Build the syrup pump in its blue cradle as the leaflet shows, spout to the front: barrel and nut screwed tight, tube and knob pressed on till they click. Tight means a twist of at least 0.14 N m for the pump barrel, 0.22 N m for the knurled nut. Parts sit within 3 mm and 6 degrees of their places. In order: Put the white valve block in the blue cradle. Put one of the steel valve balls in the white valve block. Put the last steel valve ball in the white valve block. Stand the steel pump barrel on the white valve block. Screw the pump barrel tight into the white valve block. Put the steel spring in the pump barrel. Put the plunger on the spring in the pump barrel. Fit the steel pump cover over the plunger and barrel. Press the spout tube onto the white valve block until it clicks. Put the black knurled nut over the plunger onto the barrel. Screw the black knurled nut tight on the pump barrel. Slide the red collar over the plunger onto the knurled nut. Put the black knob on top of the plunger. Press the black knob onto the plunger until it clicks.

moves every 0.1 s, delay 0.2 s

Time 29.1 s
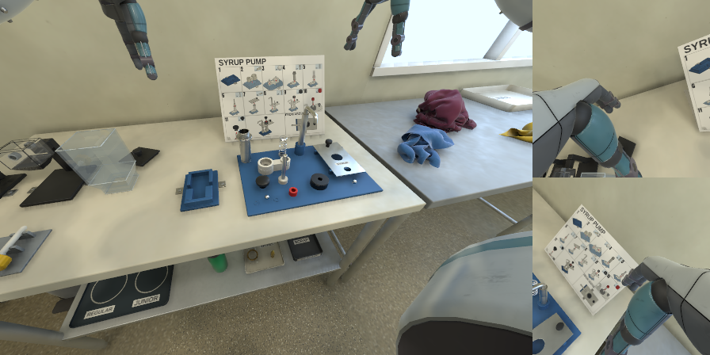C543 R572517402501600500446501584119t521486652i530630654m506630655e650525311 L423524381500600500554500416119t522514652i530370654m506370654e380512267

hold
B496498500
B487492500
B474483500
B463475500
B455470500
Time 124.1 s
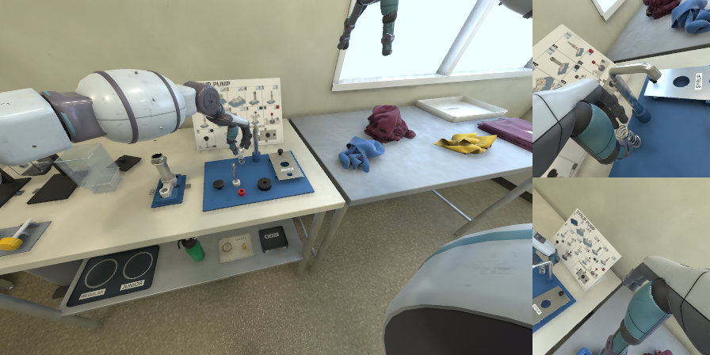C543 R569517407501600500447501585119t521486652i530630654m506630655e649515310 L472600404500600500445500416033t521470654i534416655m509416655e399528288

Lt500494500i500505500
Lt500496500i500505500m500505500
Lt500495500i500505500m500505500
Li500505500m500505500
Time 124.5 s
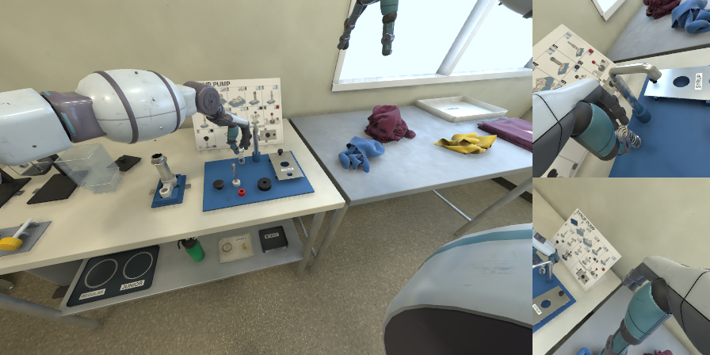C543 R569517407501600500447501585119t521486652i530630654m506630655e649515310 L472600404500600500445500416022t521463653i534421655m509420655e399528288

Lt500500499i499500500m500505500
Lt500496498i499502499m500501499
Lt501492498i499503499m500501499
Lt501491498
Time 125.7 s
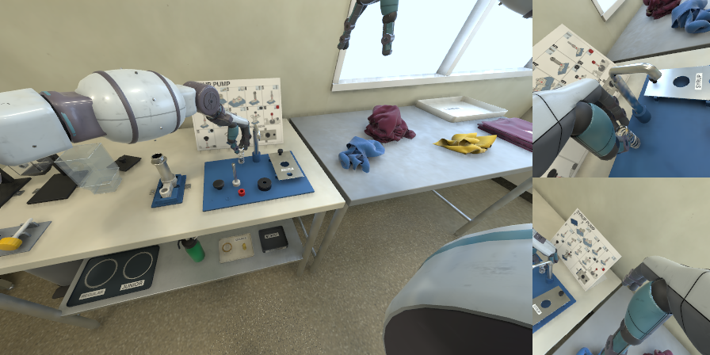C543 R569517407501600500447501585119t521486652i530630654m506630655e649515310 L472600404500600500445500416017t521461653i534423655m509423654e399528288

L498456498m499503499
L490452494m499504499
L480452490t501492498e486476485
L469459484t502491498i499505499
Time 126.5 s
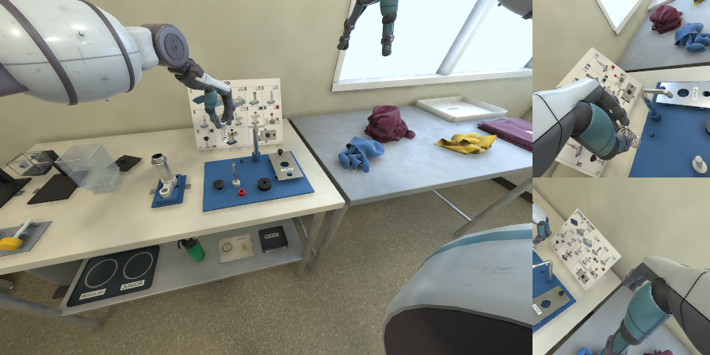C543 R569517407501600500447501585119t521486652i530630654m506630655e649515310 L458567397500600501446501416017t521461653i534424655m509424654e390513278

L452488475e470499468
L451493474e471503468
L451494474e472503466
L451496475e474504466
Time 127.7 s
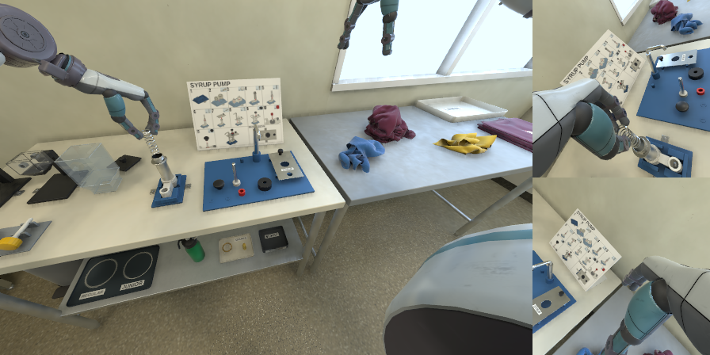C543 R569517407501600500447501585119t521486652i530630654m506630655e649515310 L408564371501600500446500416016t521461653i534423655m509424654e359516243

hold
L500503504492500500500
L501506508486500500500e519492530
L502506509487500500500
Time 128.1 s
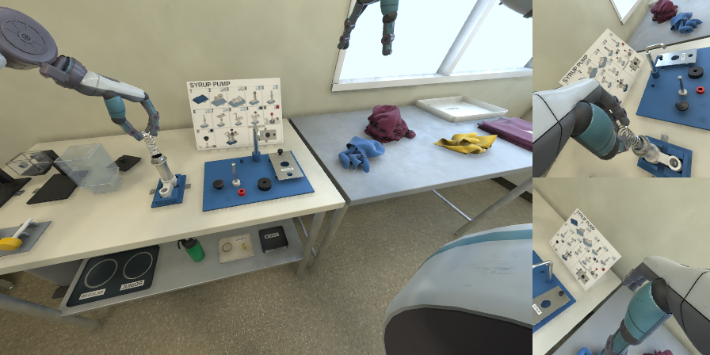C543 R569517407501600500447501585119t521486652i530630654m506630655e649515310 L408565371500600499446499416016t521461653i534423655m509424654e359517243

L501504507492500501500
L500502504
L499501502
L499501502500499500500
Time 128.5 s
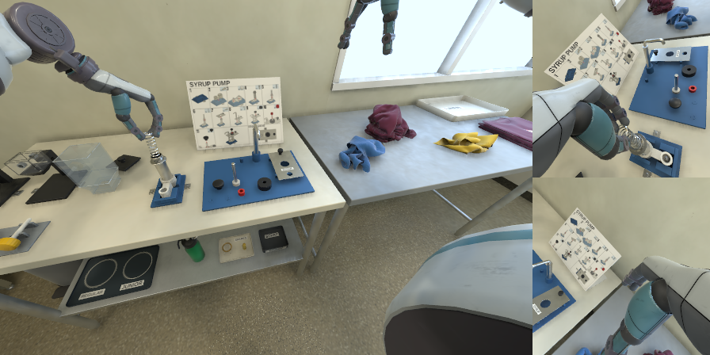C543 R569517407501600499447501585119t521486652i530630654m506630655e649514309 L408566373500599483446486417016t521461653i534423655m509424654e365514252

L499501504
L500502502502500500500
L500502498504500500500
L499502493507500500500
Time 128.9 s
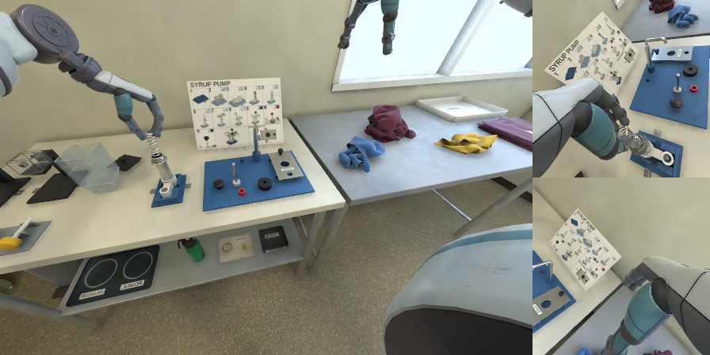C543 R569517407501600500447501585119t521486652i530630654m506630655e649514310 L408567375500599483446486417016t521461653i534423655m509424654e367515255

L499502490509500500500
L498505489510500500500
L499507490509500500500
L500514494505500500500
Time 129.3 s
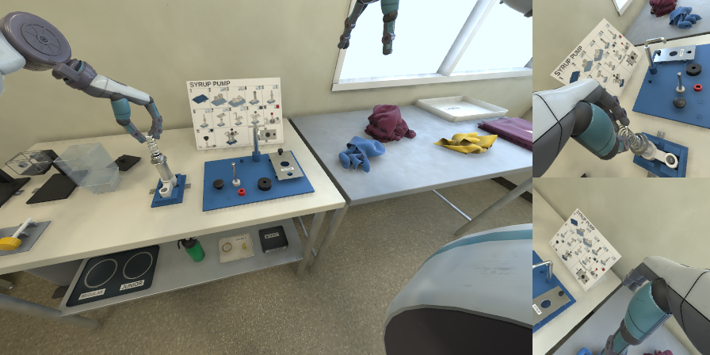C543 R569517407501600500447501585119t521486652i530630654m506630655e649514310 L407568372500600495446496416016t521461653i534423655m509424654e361517246

L501521498e496506494
L500527500500500500500
L500524500
L500516500
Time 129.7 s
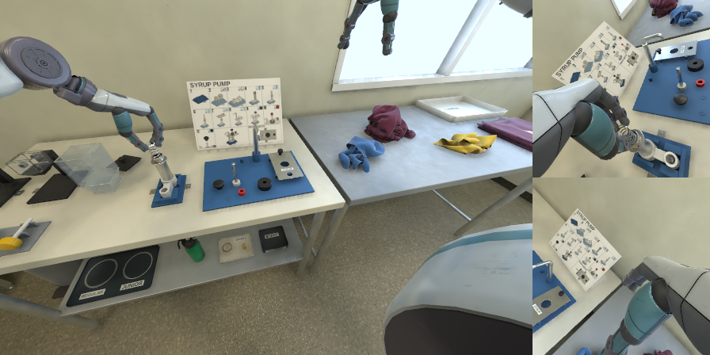C543 R569517407501600500447501585119t521486652i530630654m506630655e649515310 L407575370500600500446500416016t521461653i534423655m509424654e358520243

L499505500
hold
hold
Lt500494498m500502499
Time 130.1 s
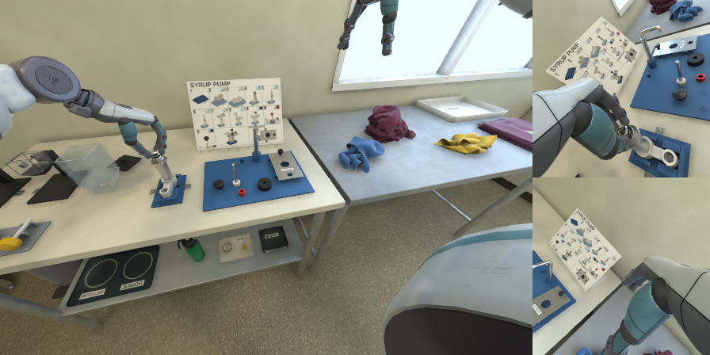C543 R569517407501600500447501585119t521486652i530630654m506630655e649515310 L407581370500600500446500416016t521461653i534423655m509424654e358523243

Lt500498500i500502500m500501500
Lt500501500i500499500m500499500
hold
Li500498500m500499500
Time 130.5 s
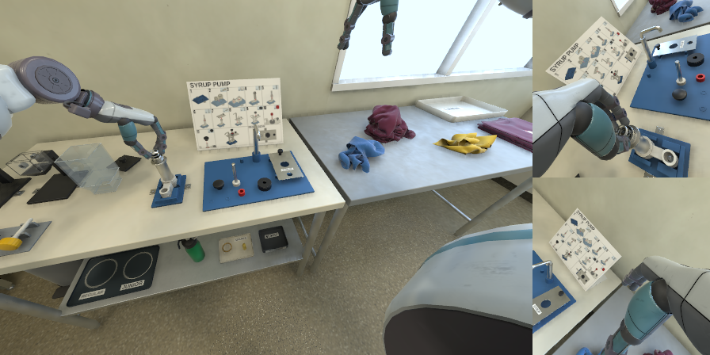C543 R569517407501600500447501585119t521486652i530630654m506630655e649515310 L407581370500600500446500416018t521462653i535424655m509423654e358523243

Lt500501500m500499500
Lt500503500i500497500m500497500
Lt500505500i500495500m500495500
Lt501504500i499496500m500496500
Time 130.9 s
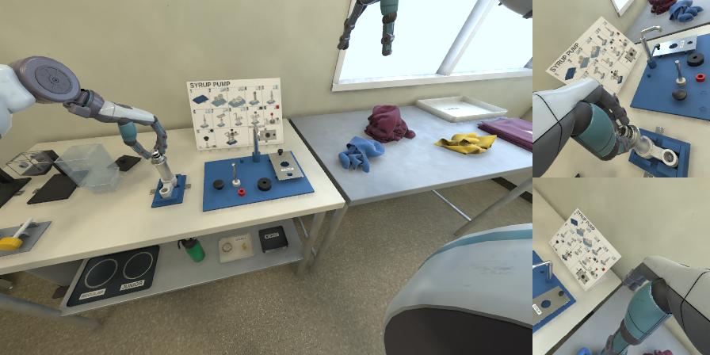C543 R569517407501600500447501585119t521486652i530630654m506630655e649515310 L407581370500600500446500416022t521463653i535421655m509421654e358523243

Lt501502500
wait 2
L501498500
L502489500
L506480500
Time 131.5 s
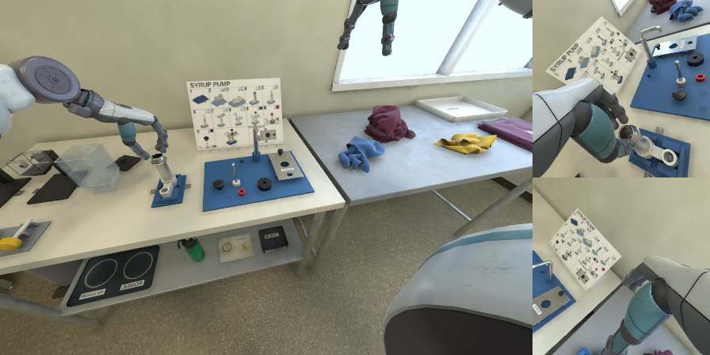C543 R569517407501600500447501585119t521486652i530630654m506630655e649515310 L407581370500600500446500416029t522467653i534417655m509418654e358523243

L519479500e505486505
L535484500e508485510
L546491500e510486513
L552497500e512487516
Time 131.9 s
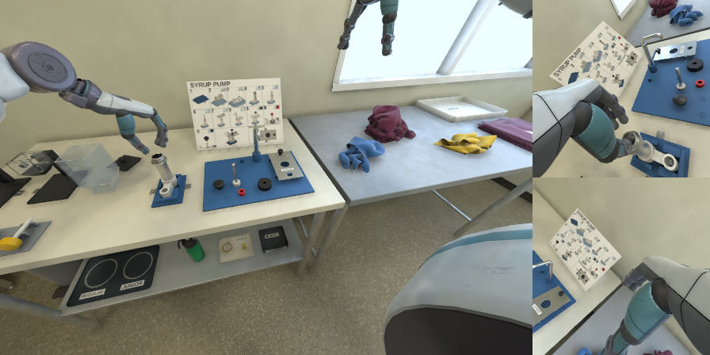C543 R569517407501600500447501585119t521486652i530630654m506630655e649515310 L411574370500600500446500416029t522467653i534417655m509418654e359520243

L554501500e514486518
L554501501e516488521
L553504500e516490520
L553507500e518491522
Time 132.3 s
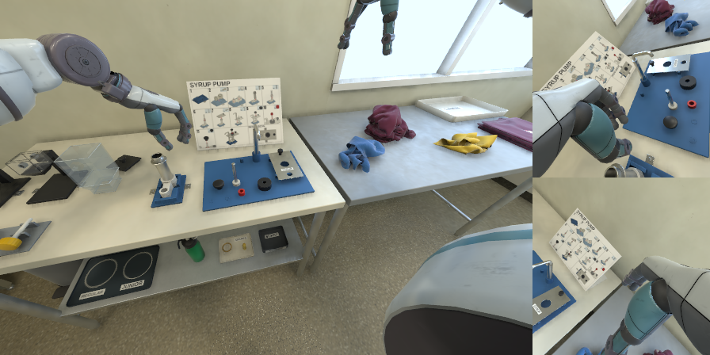C543 R569517407501600499447501585119t521486652i530630654m506630655e649515310 L434572370499600500446500416029t522467653i534417655m509418654e365512252

L552510500e519493523
L550512500e519494522
L543517500
L534521500
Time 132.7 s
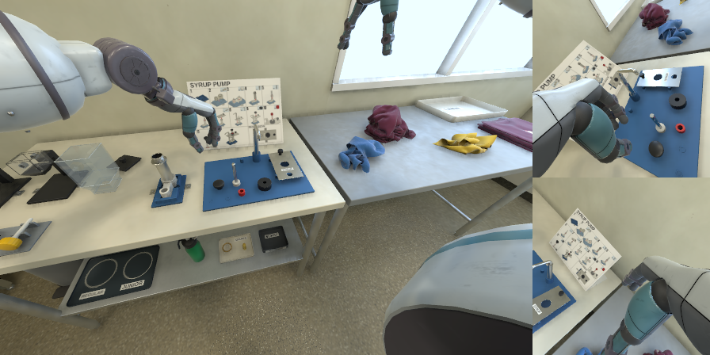C543 R569517407501600500447501585119t521486652i530630654m506630655e649515310 L454574370500600500446500416029t522467653i534417655m509418654e371509259

L521522500
L510520500
L503513500
L501505500
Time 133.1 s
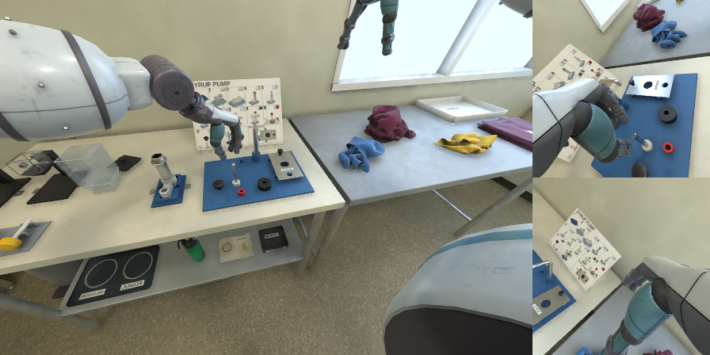C543 R569517407501600499447501585119t521486652i530630654m506630655e649515310 L469582370499600500446500416029t522467653i534417655m509418654e377510266

hold
hold
hold
L500509500t500497500i500503500m500502500e501500501
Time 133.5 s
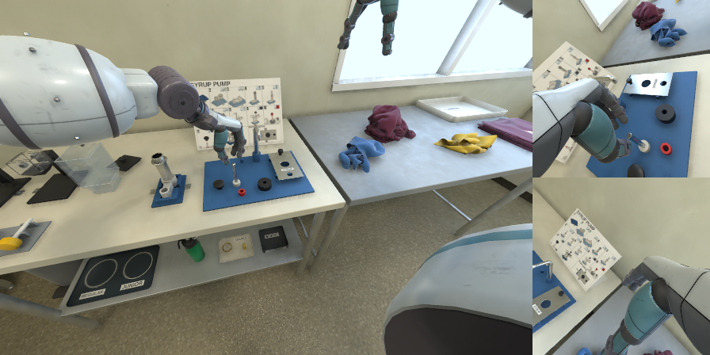C543 R569517407501600500447501585119t521486652i530630654m506630655e649515310 L470586370500600500446500416029t522467653i534417655m509418654e378512267

L500518500t500498500i500502500m501500500
L501522500t500495499i500503499m500502499
L500521500t500499500i500503500m500501500
L500518500i500501500m500501500
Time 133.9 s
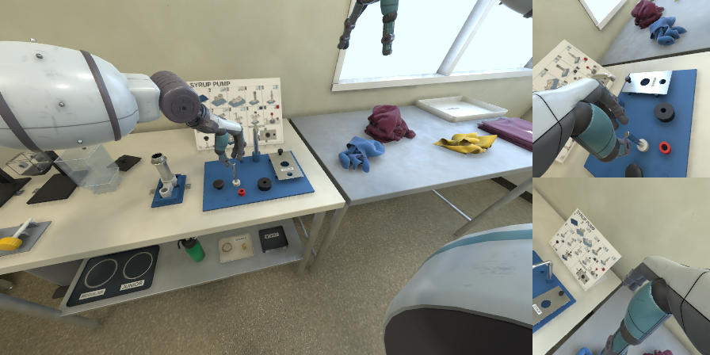C543 R569517407501600500447501585119t521486652i530630654m506630655e649515310 L470589370500600500446500416026t522465653i534419655m509419654e378513268

L500514500t500497500i500502500m500501500
L500507500500500500500t500499500i500501500m500501500
hold
Lt500496499i500502499m500502499
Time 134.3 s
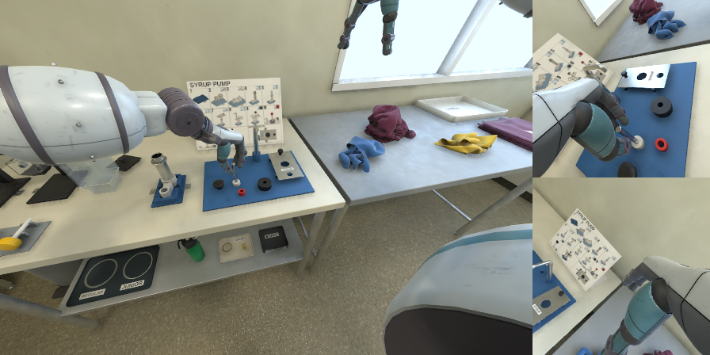C543 R569517407501600500447501585119t521486652i530630654m506630655e649515310 L470597370500600500446500416023t522463653i534421655m509419654e378517269

Lt499500500i500500499m500502500
Lt499500500i500502500m500501500
Lt500498501i500503501m500503501
Lt500496500m500504500
Li500505500m500504500
Lt500495500i500506500m500505500
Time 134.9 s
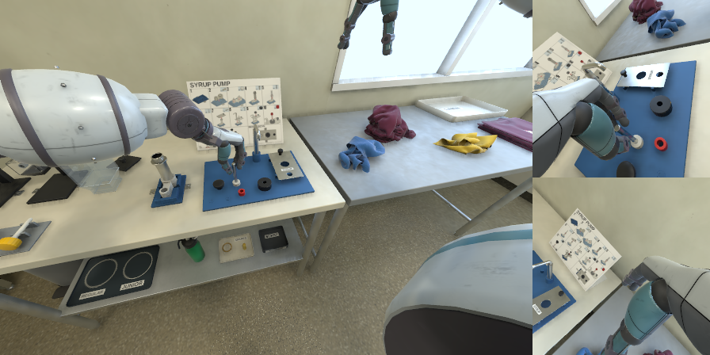C543 R569517407501600500447501585119t521486652i530630654m506630655e649515310 L470597370500600500446500416016t521460653i534425655m509423654e378518269

Lt500496500i500506500m500504500
Lt500496500i500506500m500505500
Lt500501500i500502499m500505500
Lt500501500m500505500
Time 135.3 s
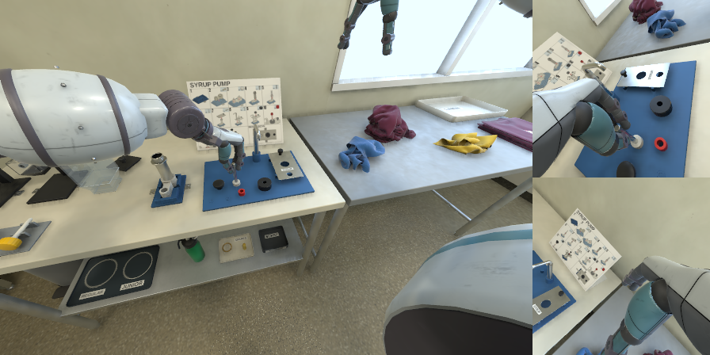C543 R569517407501600500447501585119t521486652i530630654m506630655e649515310 L470597370500600500446500416006t521456653i534430655m509428654e378518269

Lt500499500i500501500m501500500
Lt500494498i499503499m500500499
Lt500492498i499504499
Lt501494498
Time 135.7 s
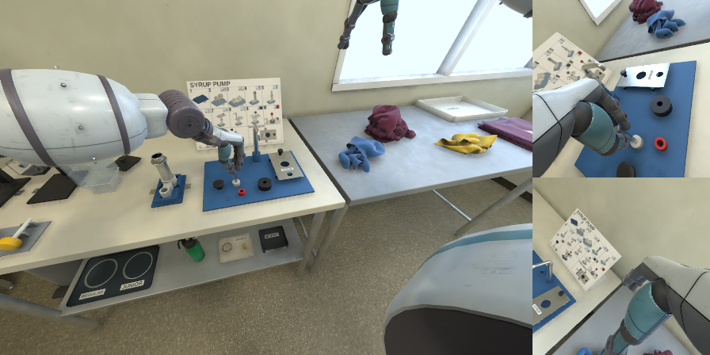C543 R569517407501600500447501585119t521486652i530630654m506630655e649515310 L470597370500600500446500416003t521455653i534433655m509431654e378518269

Lm500502499
Lt501496499
hold
Li499504499
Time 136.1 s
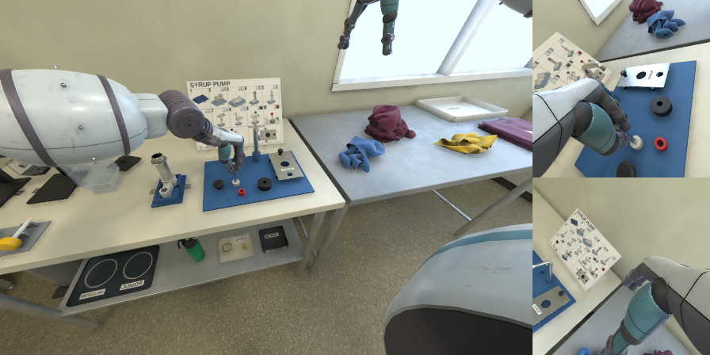C543 R569517407501600500447501585119t521486652i530630654m506630655e649515310 L470597370500600500446500416001t521454653i534433654m509431654e378518269

L500498500t501495499
L500488500e501492499
L499475500e500486496
L495462500t501494498m500503499e499480493
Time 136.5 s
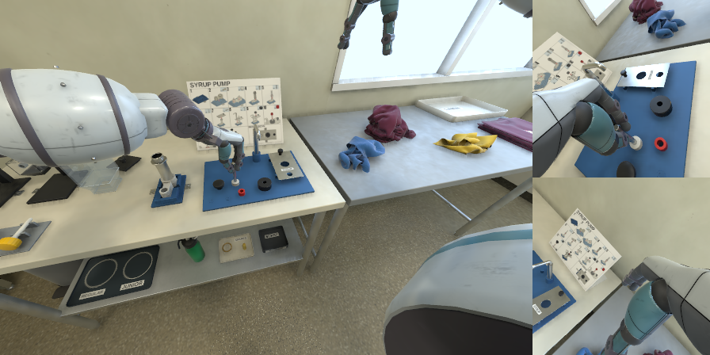C543 R569517407501600499447501585119t521486652i530630654m506630655e649515310 L470597370500600500446500416001t521454653i533434655m509431654e378518269

L490458499e496480489
L481453500e494482487
L473455500e490486483
L463459501m499503499e486492480
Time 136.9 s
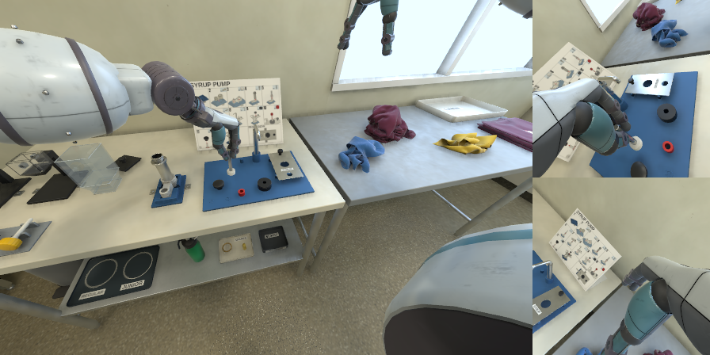C543 R569517407501600499447501585119t521486652i530630654m506630655e649515310 L466579370500600500446500416001t521453653i533434655m509431654e376509264

L458465501e485495479
L452472500e484500479
L449478500e484503479
L447484500e484507480
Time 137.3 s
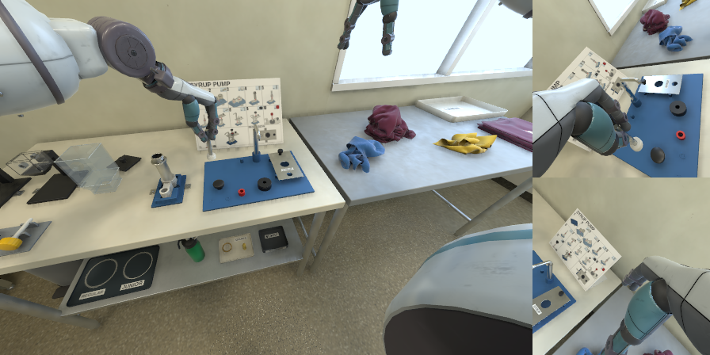C543 R569517407501600500447501585119t521486652i530630654m506630655e649515310 L451565371500600500446500416000t521453653i533434655m509432654e372506258

L446488501e486507482
L445492501e487508483
L447495500e488509484
L451498500e490508486
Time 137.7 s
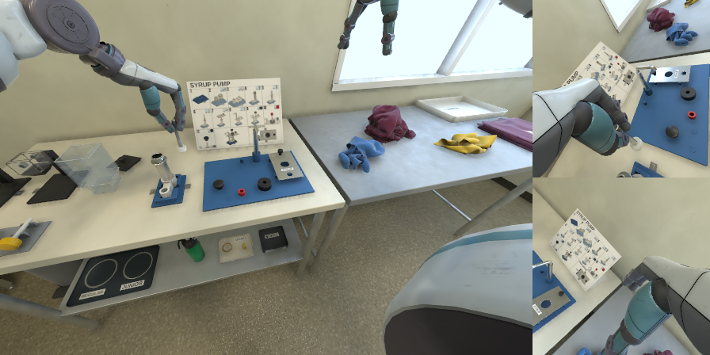C543 R569517407501600500447501585119t521486652i530630654m506630655e649515310 L429558371500600500446500416000t521453653i533434655m509432654e365509249

L459500500500501500500e493507491
L473509500
L486514501
L495511501
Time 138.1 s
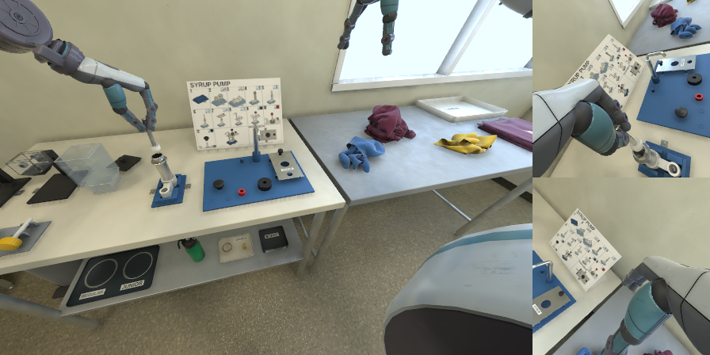C543 R569517407501600500447501585119t521486652i530630654m506630655e649515310 L409558371501600500445500416000t521453653i533434655m509432654e360512244

hold
L500500500
hold
L501501501499499500500
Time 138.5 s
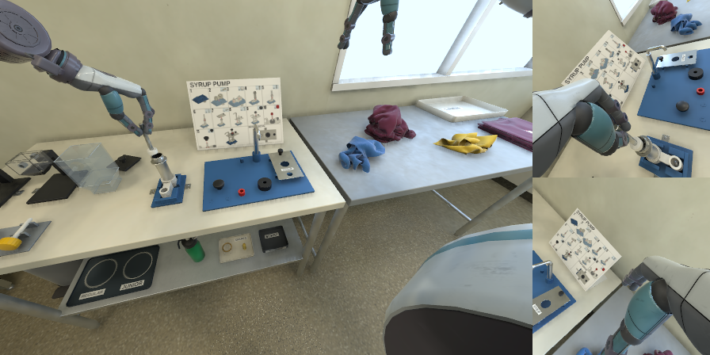C543 R569517407501600499447501585119t521486652i530630654m506630655e649515310 L407562371500600500445500416000t521453653i533434655m509432654e359515243

L503504506492499500500
L505507511486500500500
L505507512487501500500
L502505508492500500500
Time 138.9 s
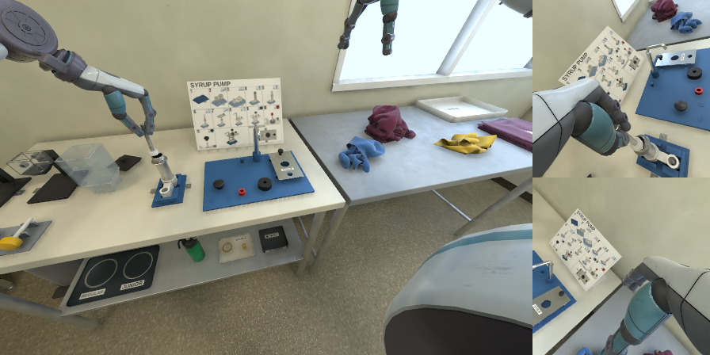C543 R569517407501600500447501585119t521486652i530630654m506630655e649515310 L408563372500600493446494416000t521453653i533434655m509432654e361515246

L500501504
L499500501
L499500501
hold
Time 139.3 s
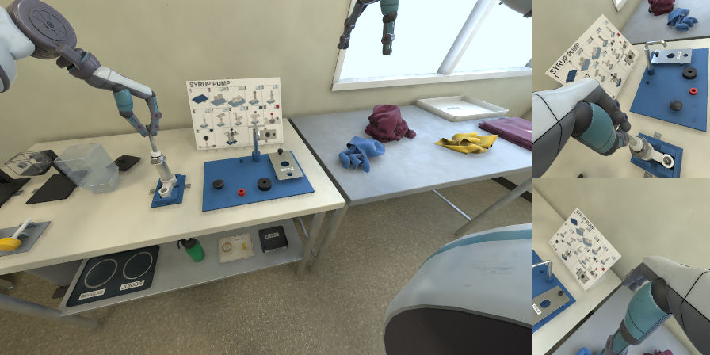C543 R569517407501600499447501585119t521486652i530630654m506630655e649514309 L409565374501599483446486417000t521453653i533434655m509432654e367515255

L500501500502500501500
L500501496505500501500e492497487
L499501492508500500500
L499501489510500500500
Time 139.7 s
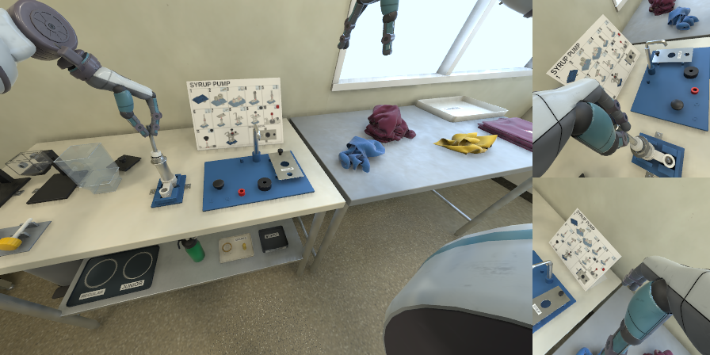C543 R569517407501600499447501585119t521486652i530630654m506630655e649514309 L408565375500599485446487417000t521453653i533434655m509432654e367515254

L498503489509500500500
L498504491507500500500
L499509495504500500500
L500514498
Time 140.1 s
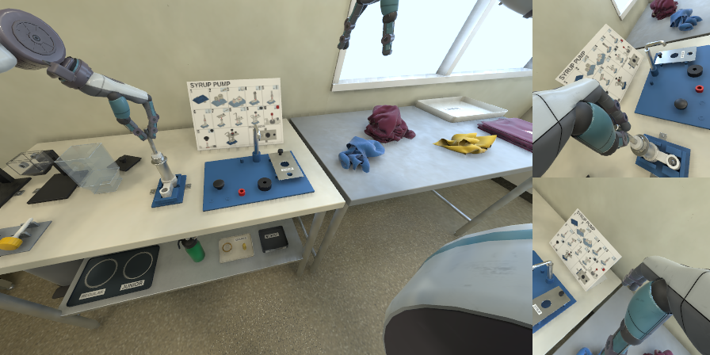C543 R569517407501600500447501585119t521486652i530630654m506630655e649515310 L408566372499600498446498416000t521453653i533434655m509432654e361516246

L500516500
L499514500e499505500
L499510500t500495499i499504499e499504499
L500505499e500500500
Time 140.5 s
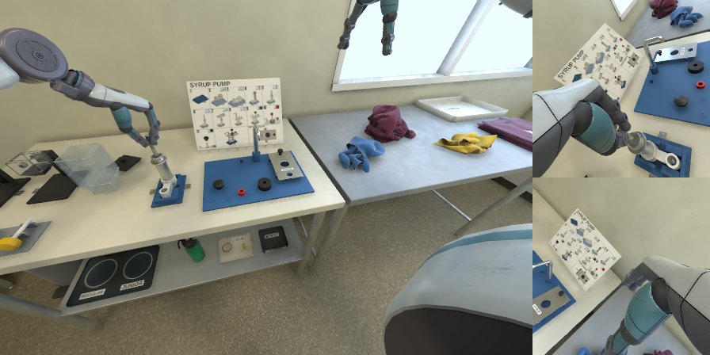C543 R569517407501600499447501585119t521486652i530630654m506630655e649515310 L408572371499600500446500416000t521453653i533434655m509432654e358519243

hold
hold
L500500501
hold
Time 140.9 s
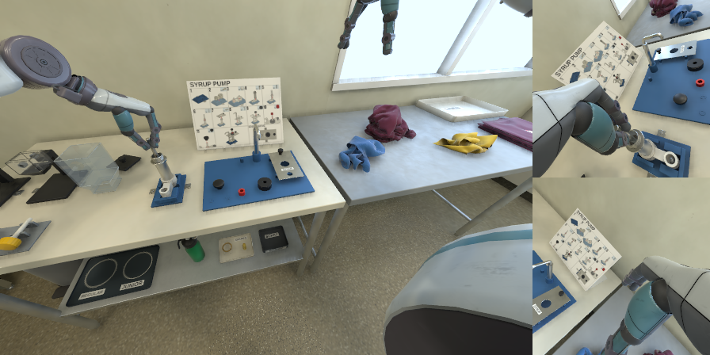C543 R569517407501600500447501585119t521486652i530630654m506630655e649514310 L408573370499600500446500416000t521454653i533435655m509432654e358519243

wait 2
Lt500497499i500502499m500501499
Lt500499500i500501500m500501500
Lt500501500i500499500m500499500
Lt500501500
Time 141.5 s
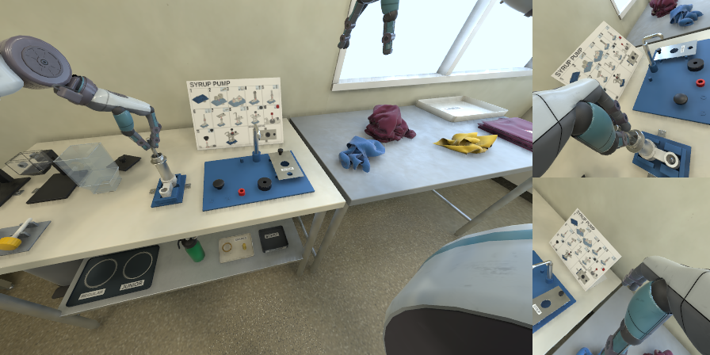C543 R569517407501600500447501585119t521486652i530630654m506630655e649514310 L408573370499600500446500416000t521454653i533435655m509432654e358519243

Lt500501500i500498500m500498500
Lt500502500
Lt500505500i500494500m500494500
Lt500508500i501485500m500490500
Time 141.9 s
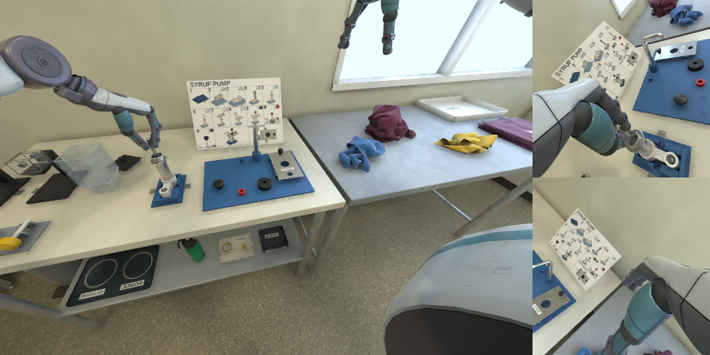C543 R569517407501600500447501585119t521486652i530630654m506630655e649514310 L408573370499600500446500416003t521455653i534433655m509430654e358519243

Lt501510500i500486500m500489500
hold
Lt501504500
Lt500501500
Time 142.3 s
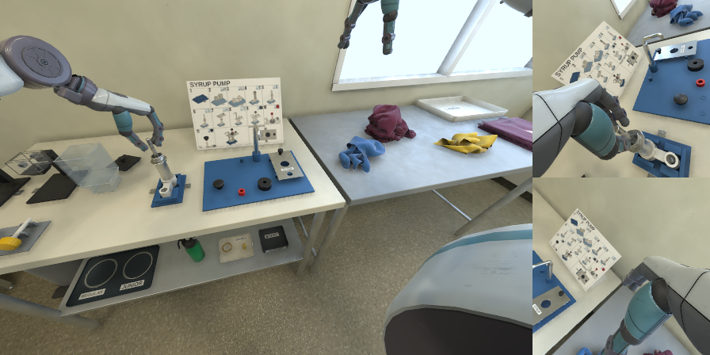C543 R569517407501600500447501585119t521486652i530630654m506630655e649514310 L408573370499600500446500416024t521464653i534419655m509420654e358519243

hold
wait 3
L500493500
L500482500
L503469501
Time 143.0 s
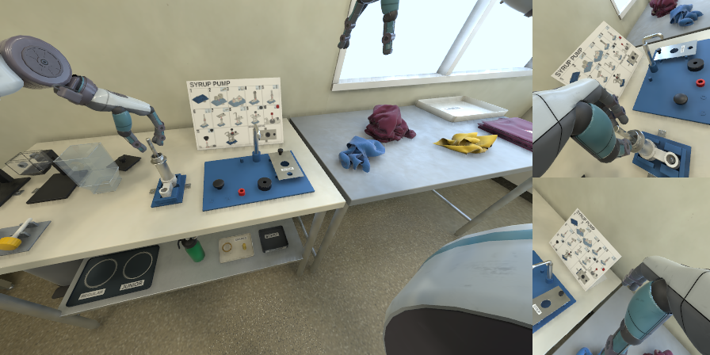C543 R569517407501600500447501585119t521486652i530630654m506630655e649514310 L408573370499600500446499416028t521467653i534418655m509418654e358519243

L508462502e506482504
L520463507e511477510
L536471514e517479520
L547483519e521484527
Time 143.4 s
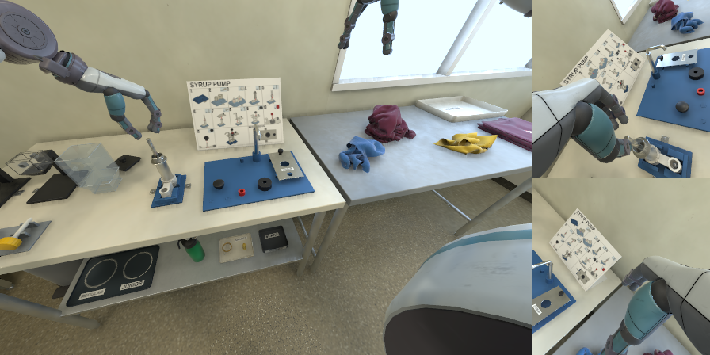C543 R569517407501600500447501585119t521486652i530630654m506630655e649515310 L410561371499600500446500416028t521467653i534418655m509418654e360515244

L551491522e523489530
L552497521e524491530
L552501520e525492529
L552502520e527493530
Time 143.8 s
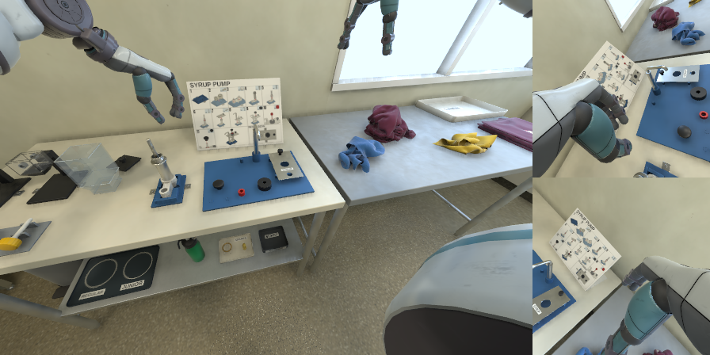C543 R569517407501600499447501585119t521486652i530630654m506630655e649514310 L429554379499600499446499416028t521467653i534418655m509418654e368508254

L552503520e529493530
L553504521e530496529
L553506521e532498530
L552508521e533500529
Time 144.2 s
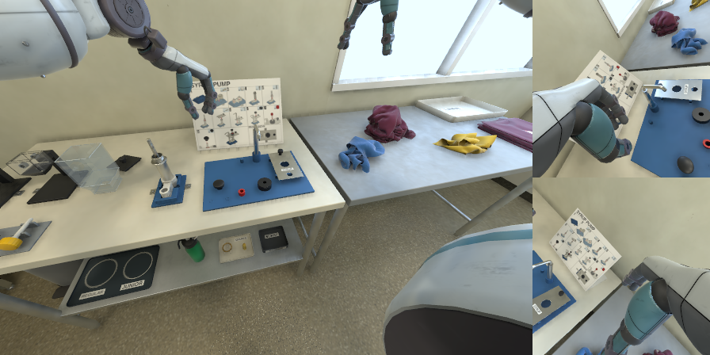C543 R569517407501600500447501585119t521486652i530630654m506630655e649514310 L451555388499600499446499416028t521467653i534418655m509418654e380505267

L551509520e534499527
L551512520e536501527
L550514520e537503526
L549518519e537507525
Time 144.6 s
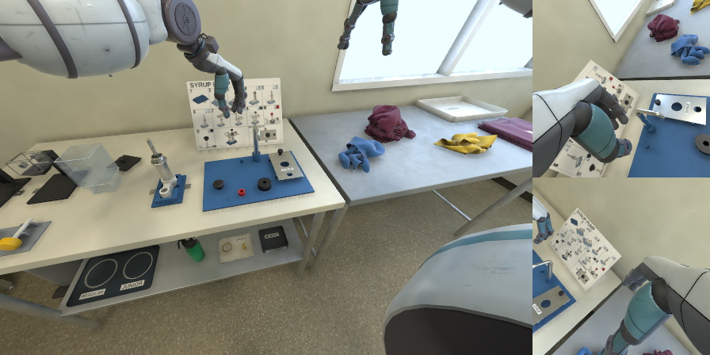C543 R569517407501600499447501585119t521486652i530630654m506630655e649515310 L476559397500600499446499416028t521467653i534418655m509418654e398504282

L548522519e536518526
L547526518e532536526
L543530517e530541524
L538537516e531533520
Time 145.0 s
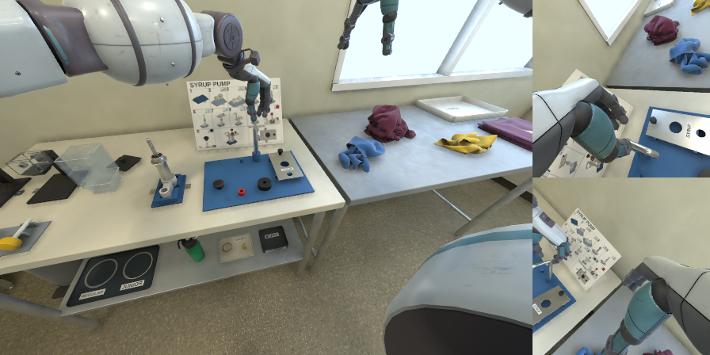C543 R569517407501600500447501585119t521486652i530630654m506630655e649514310 L494566404499600499446499416028t521467653i534418655m509418654e410508290

L533540514e527532515
L526545509e520539512
L517543507e513533507
L508539504e507525504
